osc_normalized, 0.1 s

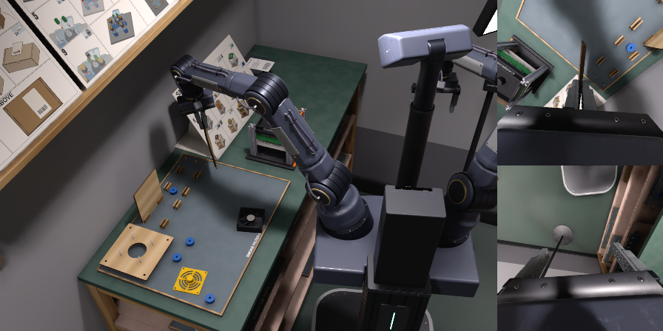R 362 -105 274, 0 0 -100, 0 100 0, 110. L 262 620 242, 4 -11 -99, -34 93 -12, 5. Base. Camera -1021 200 1345, 70 15 -70, 15 -99 -7

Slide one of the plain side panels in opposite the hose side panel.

[0.000, 0.000, 0.000, 0.000, 0.000, 0.000, -1.00, 0.032, -0.088, 0.039, -0.020, -0.011, 0.107, 1.00, 0.000, 0.000, 0.000]
